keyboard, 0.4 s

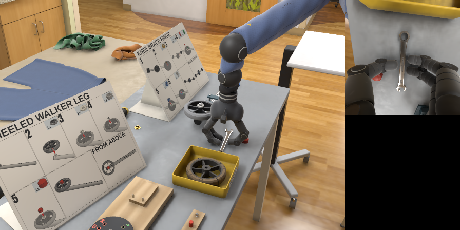R 190 759 1080, 1 100 -1, -94 1 34, 19, tips 0 -22 157, 15 21 159, -15 20 159. Base. Camera 1585, 0 51 86, 100 -1 0

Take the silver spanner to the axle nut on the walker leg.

> x6 thumb 0 3 2 index 0 -3 1 middle 0 -3 2
